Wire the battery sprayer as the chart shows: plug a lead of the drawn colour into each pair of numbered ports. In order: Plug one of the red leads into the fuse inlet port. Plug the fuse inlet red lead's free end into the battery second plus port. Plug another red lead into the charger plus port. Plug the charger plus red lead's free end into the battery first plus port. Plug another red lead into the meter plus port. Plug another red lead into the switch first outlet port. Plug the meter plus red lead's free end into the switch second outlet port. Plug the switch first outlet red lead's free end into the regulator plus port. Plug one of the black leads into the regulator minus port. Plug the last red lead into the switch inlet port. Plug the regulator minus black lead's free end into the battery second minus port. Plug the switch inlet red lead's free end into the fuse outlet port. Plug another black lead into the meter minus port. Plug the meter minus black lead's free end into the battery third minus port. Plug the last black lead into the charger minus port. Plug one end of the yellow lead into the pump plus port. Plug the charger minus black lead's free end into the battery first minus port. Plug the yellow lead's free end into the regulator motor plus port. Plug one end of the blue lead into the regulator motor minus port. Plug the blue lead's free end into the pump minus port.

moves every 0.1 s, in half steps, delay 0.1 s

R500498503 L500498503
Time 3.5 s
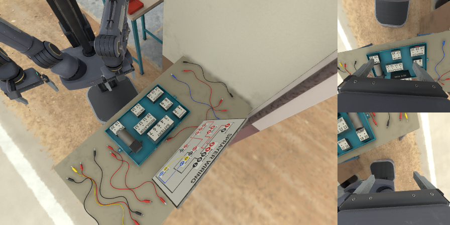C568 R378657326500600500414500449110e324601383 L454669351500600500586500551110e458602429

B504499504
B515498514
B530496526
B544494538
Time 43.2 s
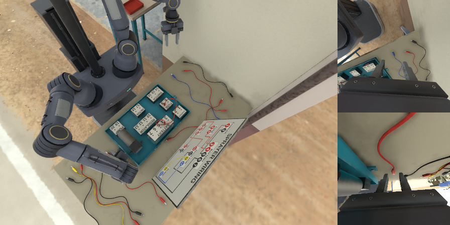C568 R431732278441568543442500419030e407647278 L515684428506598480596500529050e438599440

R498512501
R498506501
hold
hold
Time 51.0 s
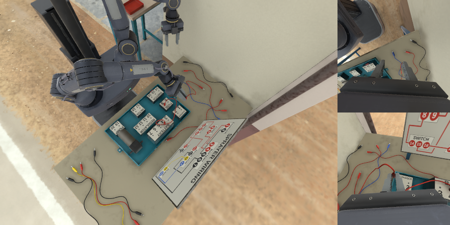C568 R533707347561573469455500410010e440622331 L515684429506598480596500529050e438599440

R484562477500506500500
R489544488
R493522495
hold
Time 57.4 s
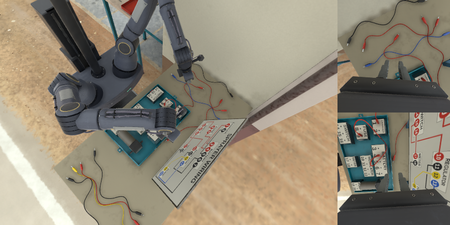C568 R506683291503600505579500438026e427636295 L541705380530595506521500402026e497610438

R476500433484466509500 L518514462500538488500
R477498435484466509500 L517514465499538489500
R477498435483464507500 L518516462499538487500
R477500435482466505500 L519514464498538488500
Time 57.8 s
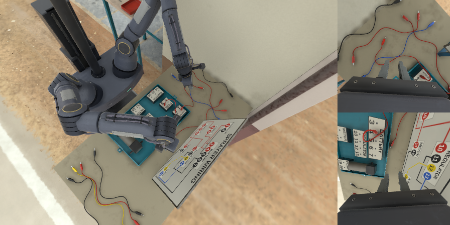C568 R502683277497600493592500460026e427637295 L545708372538592497493500400026e501613436

R476500433482466505500 L518514462498538488500
R477498435481464504500e481504483 L519514464497534490500
R477500435481464504500e475502480 L515514466498526492500
R479500434482466501500 L512508477497516495500
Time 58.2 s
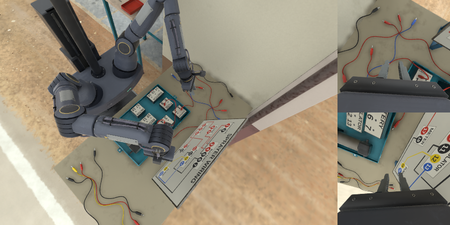C568 R498683263497598480599500485026e422636291 L550712364543589485467500405026e505616434

R478500437482466501500 L504502491
R477502435481466499500 L500498500499502498500
R477504435482466496500
R477506435484466495500
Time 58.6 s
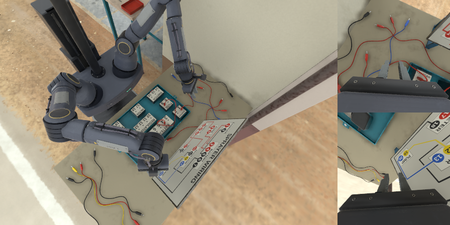C568 R493684249503594467600500510026e414635288 L551713362544588482462500407026e506616434

R477508435484464495500
R480518440483464494500
R482536453483466494500e447514475
R487550464483466494500e449520474
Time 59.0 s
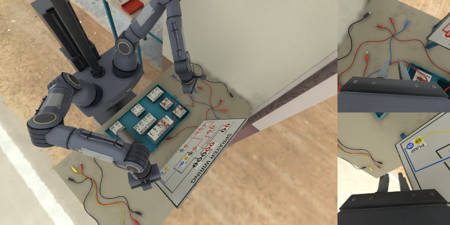C568 R489688236516589458594499535026e403635283 L551713362544588482463500407026e506616434

R490560474483466491500
R491564480485466490500
R493564483485466490500 L498500501
R493566483487466489500
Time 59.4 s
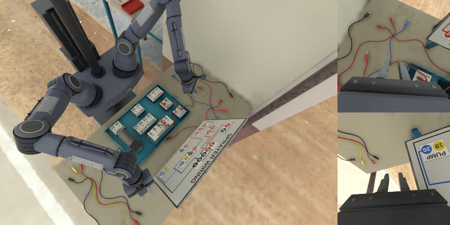C568 R487701230532583454582500557026e393640278 L551713362544588482463500407026e506616434

R493564483488466486500
R492556486489470488500e461542476
R494546490493480492500 L498498501
R496530493497490495500
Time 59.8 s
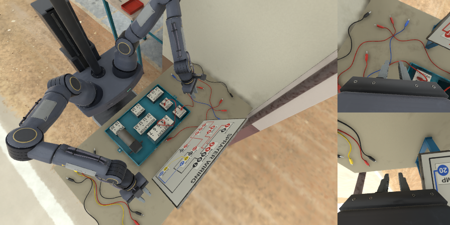C568 R486714227549576457567500575026e385647274 L551713362544588482463500407026e506616434

R498512497
hold
hold
hold
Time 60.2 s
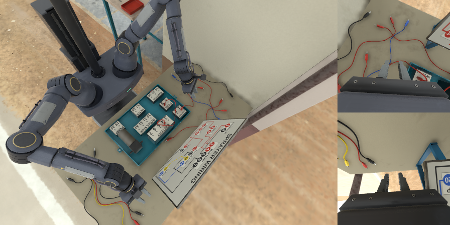C568 R486717226551574457565499576026e384648273 L551713362544588482463500407026e506616434

L505504513498498497500
L514512529496496493500
L523522549495494487500e498502517
L531528563495492482500
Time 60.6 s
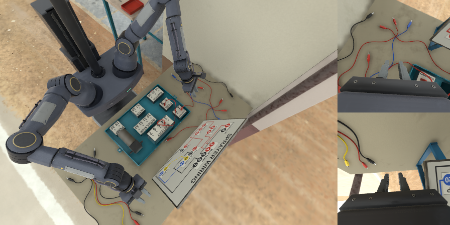C568 R486717226551574457565499576026e385648273 L554715367549585482465500406026e505616436

L535534574492490477500
L538538580492490474500
L537542573493490476500e530534533
L532540557493492479500
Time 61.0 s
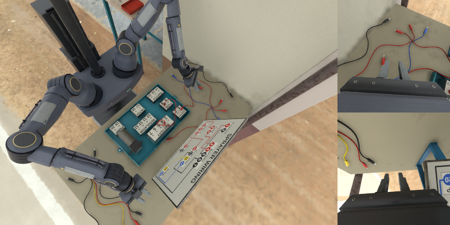C568 R486716226551574457565499576026e385648273 L562724382563575482472501404026e508619441

L524538535494494485500
L513532515497498490500
R498500501 L506518503
hold
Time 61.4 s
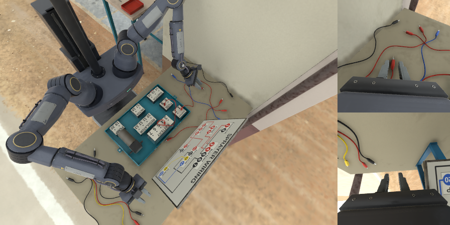C568 R486717226551574457565499576026e385648273 L565731387569570481474500403026e514627445

hold
hold
L503508501503502505500
L505516502503504510500
L504516502
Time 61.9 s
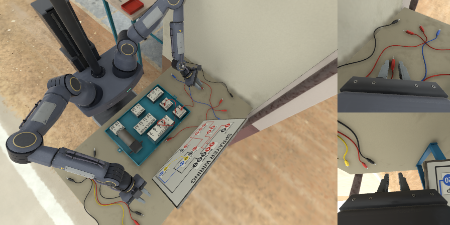C568 R486717226551574457565499576026e385648273 L566732387567572482473500404026e515628444

L499510503
L498504501
hold
hold
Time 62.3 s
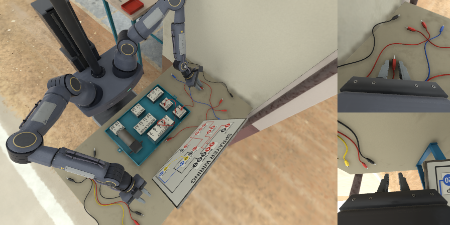C568 R486717226551574457565499576026e385648273 L566734387566573481473500404026e515629444

L498500501500500500474
hold
hold
hold
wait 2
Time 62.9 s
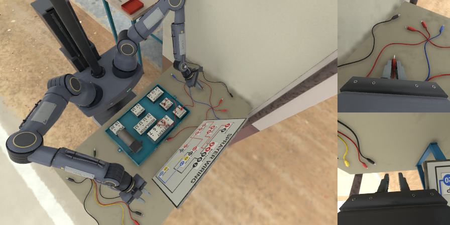C568 R486717226551574457565499576026e385648273 L566734387566573481473500404011e516629444

hold
hold
L494480501501498502500
L488464500501496506500
L480452493503490514500
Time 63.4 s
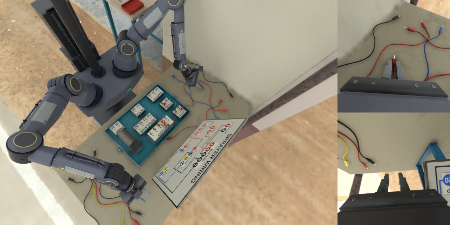C568 R486717226551574457565499576026e385648273 L565730387565574483474500403010e513625443

L475450484506484522500
L468452468506480527500
L462462457505478529500
L457468453504476532500
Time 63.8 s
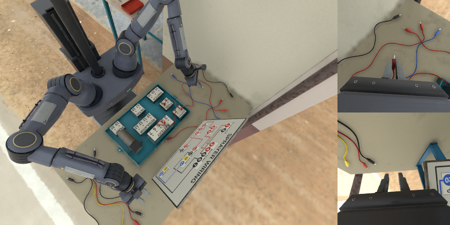C568 R486717226551574457565499576026e385648273 L559721381552585494487501401010e505616436

L455470449503478533500e512508481
L454472450501478534500
L456470451500476532500
L456470451498478533500
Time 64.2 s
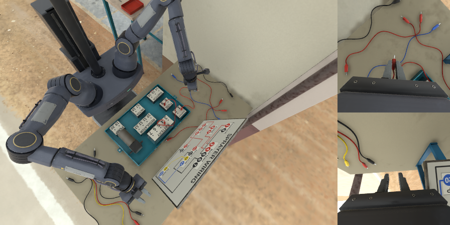C568 R486717226551574457565499576026e385648273 L550715370531595502504501400010e508617432

L456470451497478531500
L457470453497478531500
L459468452496478530500
L458468450494478531500
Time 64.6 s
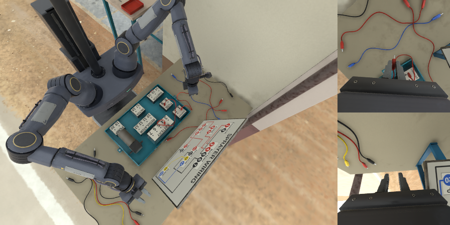C568 R486717226551574457565499576026e385648273 L542708360508600503519501402010e511620426

L458468450493476532500
L459470452490476531500
L460470454489478529500
L457470453489478529500
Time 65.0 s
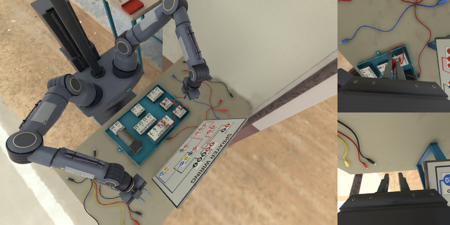C568 R486717226551574457565499576026e385648273 L533702349486599496535501406010e514623422

L459470452489478529500
L458470450486478528500
L459470452485480527500
L459470452485478527500
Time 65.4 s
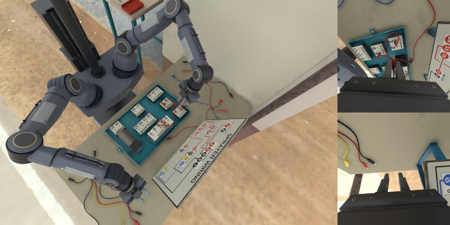C568 R486717226551574457565499576026e385648273 L524696338468593483549502413010e516625420

L460470454485478527500e514516501
L459468452483478526500
L460472454480478525500
L461490455480478525500
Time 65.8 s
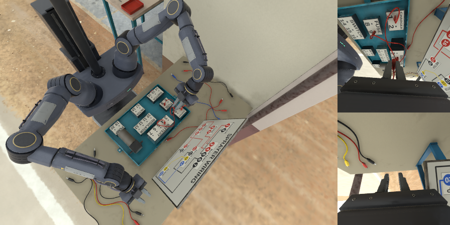C568 R486717226551574457565499576026e385648273 L516690328455582466562502422010e518628421

L464510461480478525500
L477534476481482520500
L491552492486486515500
L498554501492492509500
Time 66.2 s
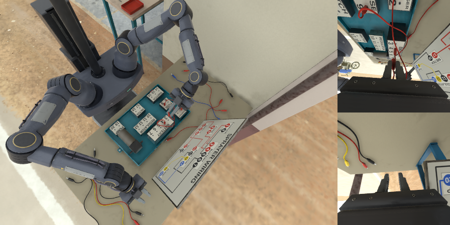C568 R486717226551574457565499576026e385648273 L511696322449570450572504431010e522633424

L499542503
L498522501
L498508501
hold
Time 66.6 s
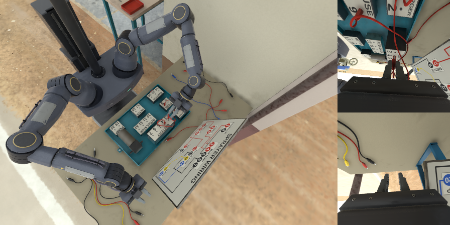C568 R486717226551574457565499576026e385648273 L511702322448568448573504432010e524636424

hold
R493502488498500501500 L499502503497500499500
R484508472496500500500 L501506502
R476514454496500498500 L501508502498500501500
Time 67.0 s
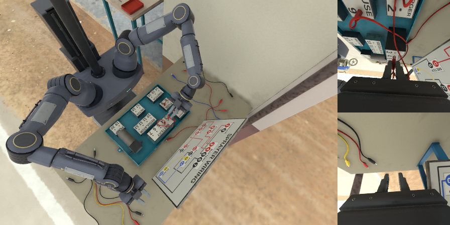C568 R485717223551574456565500576026e384649273 L511703322448568448573503432010e524637425

R468518440495500496500 L500508500
R462522425494502494500 L498508501
R459526420494502494500e477558483 L498508501
R463528427496502493500e481562483 L499508503
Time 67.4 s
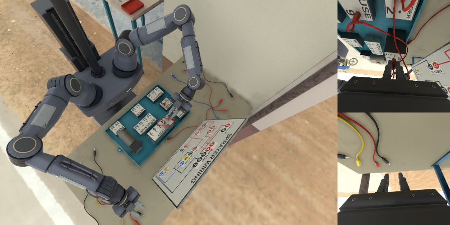C568 R477722208553571454565501576026e380657270 L511705322448567447573503432010e525638425

R471530436497502495500 L499508503
R486528459496500498500 L499506503
R495530480497500499500 L499506503
R502518495
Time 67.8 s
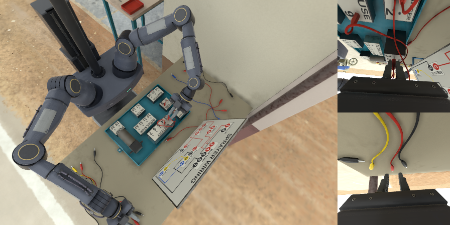C568 R474730198555569452566500576026e379667268 L511706322448567447573503432010e525639425

R500504500
hold
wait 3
R500496504
hold
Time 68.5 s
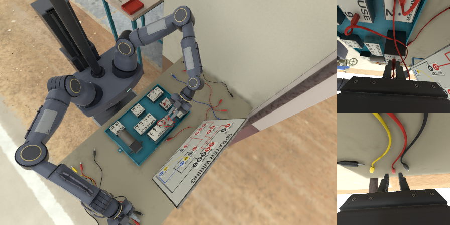C568 R474730198555568452566501575026e379667268 L511706322448567447573503432010e525639425

hold
hold
R501508502 L499508503
R503516501501502497500 L499518503
R503518501 L499524503
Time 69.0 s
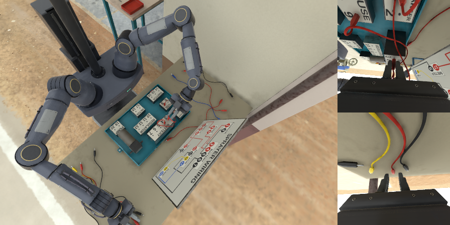C568 R474732198555568452566500575026e380668268 L511707322448567447573503432010e526640425

R502512499 L499526503
R500506500 L499520503502498499500
hold
hold
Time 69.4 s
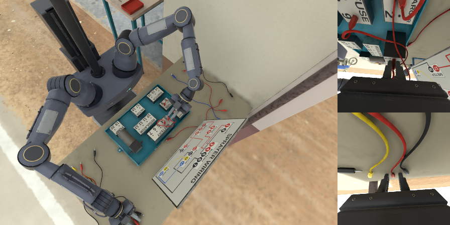C568 R474734198555568452566499575026e380669268 L511708322448566446573502432010e526641425

R498498501500500500474
hold
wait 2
R501498502
hold
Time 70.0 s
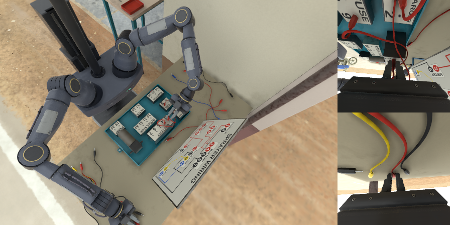C568 R474734198555568452566499575010e380669268 L511708322448566446573502432010e526641425

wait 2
L499518503
L499510503
L499500503
L499498503
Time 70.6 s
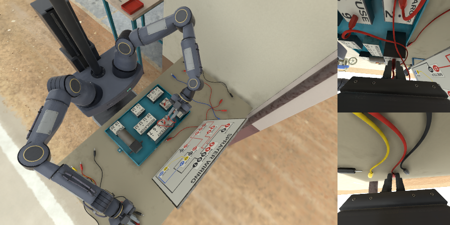C568 R474734198555568452566499575010e380669268 L511708322448566446573503432010e526640425

hold
hold
L499498503500500500510
L499498503500500500507
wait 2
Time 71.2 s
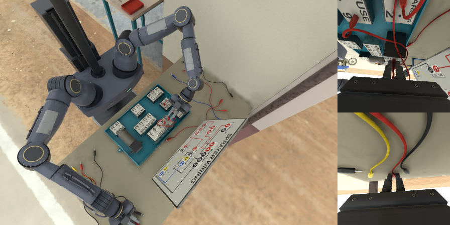C568 R474734198555568452566499575010e380669268 L511708322448567447573503432010e526640425

hold
L499498503
R498490504499500503500 L503490505
R495472507500502504500 L506474510
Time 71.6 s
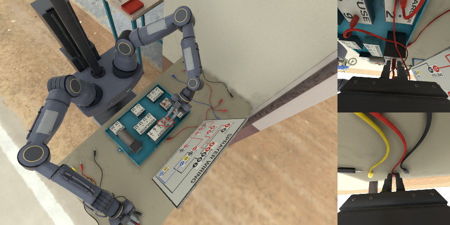C568 R474733198555568452566500575010e380668268 L511707322448567447573503432017e526639425

R493448516504506507500 L511454515502500496500
R491428526510514510500 L515442519510500490500
R494416538516520516500e519434517 L519436521518502483500
R497410552520522519500 L524438526524502477500
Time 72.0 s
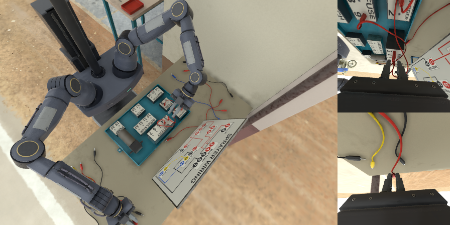C568 R473720203545575452573500569010e381656271 L515696326453574452573503432017e520631426

R499422572522524519500 L535454529526500474500
R498446593524526518500 L545482532528500473500
R498470607524526518500 L555506533528502473509
R497482612525524516500 L557518532526502474500
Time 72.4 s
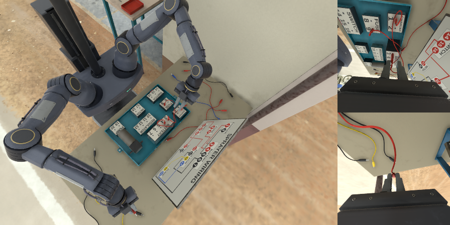C568 R472708220526587459584500554010e387642276 L524691332469590469573502432017e514623422

R496486615527524515500 L558524534528500473500
R494488616527526515500e524478514 L558524534528500473500
R498488614528526514500 L557524532528500473500
R497490617529526511500 L557524532528502473500
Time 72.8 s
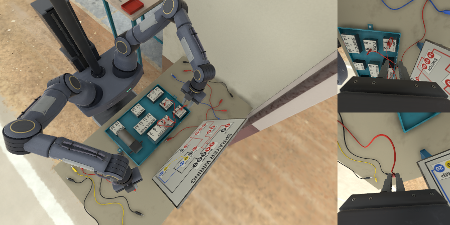C568 R472705244511596473592501538010e391636280 L537696338487598488573501432026e513623416

R497490617528526509500 L558524534528502473500
R496490615530524508500 L557522532527500471500
R497490617532524507500 L557524532529500470500
R497490617531526506500 L557524532527502471500
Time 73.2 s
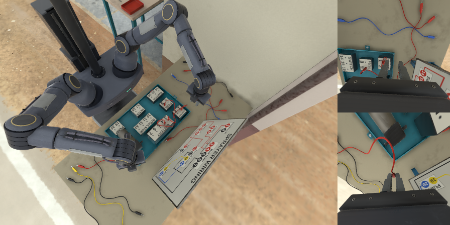C568 R471703268501600492598500521010e393632283 L549701345507599509573501432026e512623409

R497490617531526506500e506498503 L558526534528502473500
R497490617531524503500 L558524534528502473500
R497490617531524501500 L557524532528500473500
R497490612530526499500 L554522531527500471500
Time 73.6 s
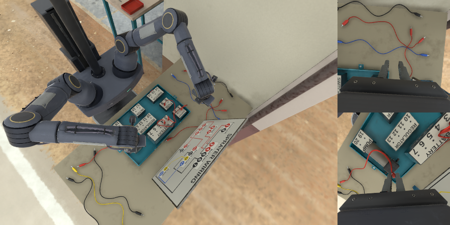C568 R470701292499599514600500503010e393630285 L562707352526592528573500431026e513627401

R498488614531526498500 L555524533527502471500e509528463
R497488612531524498500 L556524530528502473500
R496490615530524497500 L552522531524502477500
R497492612531526494500 L541516523516502484500
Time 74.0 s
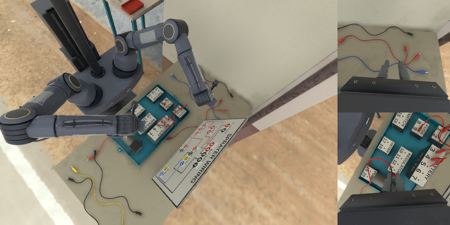C568 R470699316504594534599501485010e391628286 L574712358543578545572500431026e514632394

R497490617530526492500 L525510516510500490500
R497486612529526490500e481498499 L511502507
R496504603529526490500e484508493 L501500502
R496538578528524489500
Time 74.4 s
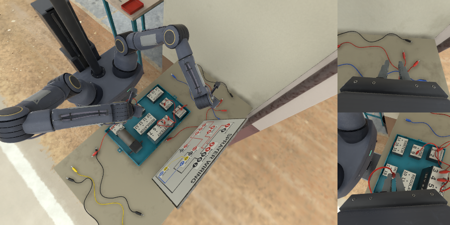C568 R469698339518584551594501466010e387627286 L577713360547574549572500431026e515634392

R497566548525522488500
R498580522522518490500
R500574504514512492500
R498558501
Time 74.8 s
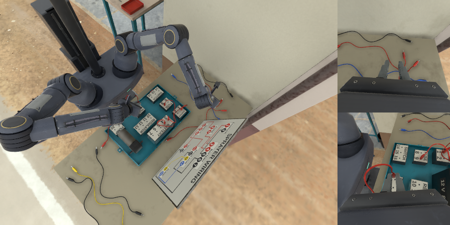C568 R469713345530574560589501454010e387637279 L577714360547574548572500431026e515635392

R498534501499502498500
R498516501
hold
hold
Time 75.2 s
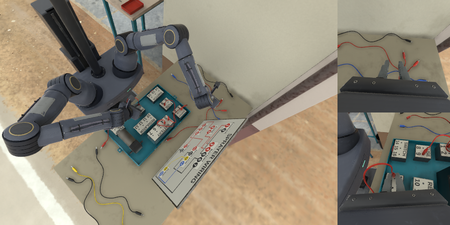C568 R469718345531574560589500453010e389639278 L577713360547574548572500431026e515634392

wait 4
R498500501
hold
hold
hold
R500498500502500499500 L513506502501500497500
R500500500503500498500 L530518504
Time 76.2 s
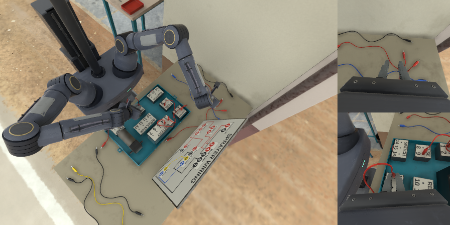C568 R469718345531574560589500453010e389639278 L578714360547574549572500431026e515635392

R500504500 L550532506502502496500
R498506501 L564540508506502494500
R498508501 L567546508508500493500
R498510501 L564550508505500493500
